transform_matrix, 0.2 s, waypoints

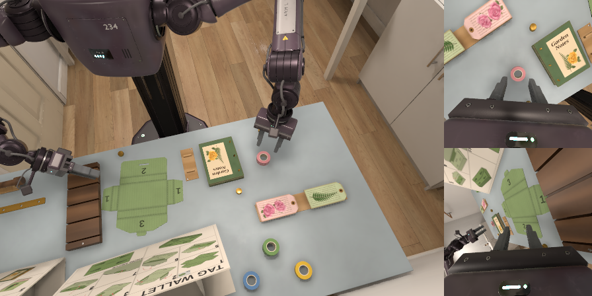R 458 -57 107, 4 77 -64, -18 -62 -76, 35. L 353 472 96, 19 -12 -97, -39 -92 4, 46. Base. Camera 768 359 849, -47 -4 -88, -1 100 -4
right matrix: 0.983 -0.177 0.043 0.458 -0.145 -0.620 0.771 -0.057 -0.110 -0.764 -0.636 0.107; gripper: 0.035
left matrix: 0.901 -0.391 0.187 0.353 -0.374 -0.920 -0.121 0.472 0.219 0.040 -0.975 0.096; gripper: 0.046
base: 0.000 0.000 0.000

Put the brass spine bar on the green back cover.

right matrix: 0.927 -0.372 0.050 0.473 -0.319 -0.712 0.626 -0.117 -0.197 -0.596 -0.778 0.110
left matrix: 0.901 -0.391 0.187 0.353 -0.374 -0.920 -0.121 0.472 0.219 0.039 -0.975 0.097
